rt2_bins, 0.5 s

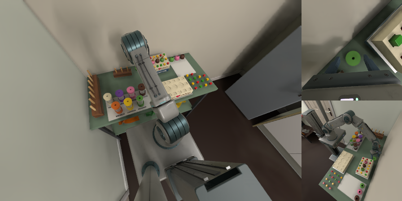R 746 -16 58, 26 -23 -94, -66 -75 1, 74. Base. Camera -15 127 733, 45 -17 -88, -35 -94 0

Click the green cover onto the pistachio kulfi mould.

0 125 127 101 128 128 128 84 128 128 128
